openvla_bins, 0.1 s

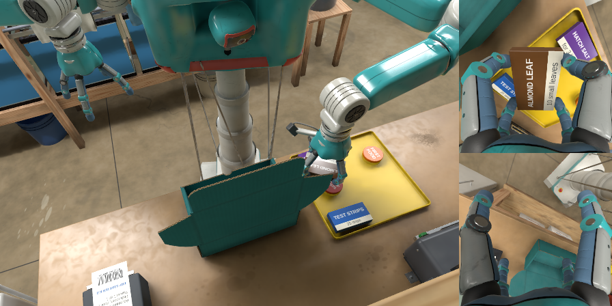R -299 -137 716, 7 59 80, 100 -5 -4, 126, tips 0 -73 123, 72 0 123, 0 72 123, -72 0 123. L 228 31 760, 6 59 80, -43 -71 56, 81, tips 0 48 123, 46 0 123, 0 -46 123, -47 0 123. Base. Camera 753, -7 -59 -80

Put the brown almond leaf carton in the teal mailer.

128 128 128 128 128 128 255 128 128 128 128 128 128 128 128 128 128 128 128 109 134 124 130 145 150 134 128 128 128 128 129 128 128 128 128 128 129 128 128 128 128
